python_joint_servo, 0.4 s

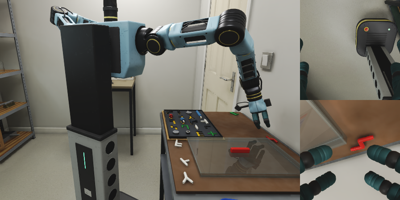R joints 25 104 -69 95 70 -47 9, 282 -668 77, 1 -40 -92, 100 4 -1, 35, tips 19 -26 110, 19 25 110, -19 25 110, -19 -25 110. L joints -9 121 14 127 -63 75 -51, 368 298 294, 0 0 -100, 0 -100 0, 112, tips 19 66 131, 19 -66 131, -19 -66 131, -19 66 131. Torso joints 794. Base. Camera -645 -620 430, 83 49 -29, 51 -86 1
right.servo_j([0.442, 1.810, -1.206, 1.654, 1.215, -0.814, 0.160])
right.gripper.move(0.035)
right.move_thumb(0.019, -0.026, 0.110)
right.move_index(0.019, 0.025, 0.110)
right.move_middle(-0.019, 0.025, 0.110)
right.move_ring(-0.019, -0.025, 0.110)
left.servo_j([-0.165, 2.105, 0.247, 2.208, -1.104, 1.307, -0.885])
left.gripper.move(0.112)
left.move_thumb(0.019, 0.066, 0.131)
left.move_index(0.019, -0.066, 0.131)
left.move_middle(-0.019, -0.066, 0.131)
left.move_ring(-0.019, 0.066, 0.131)
torso.move(0.794)
base.move(0.000, 0.000, 0.000)

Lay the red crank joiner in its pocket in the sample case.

right.servo_j([0.443, 1.671, -1.177, 1.375, 1.306, -0.737, -0.149])
right.move_index(0.019, 0.026, 0.110)
left.servo_j([-0.164, 2.105, 0.246, 2.209, -1.105, 1.307, -0.884])
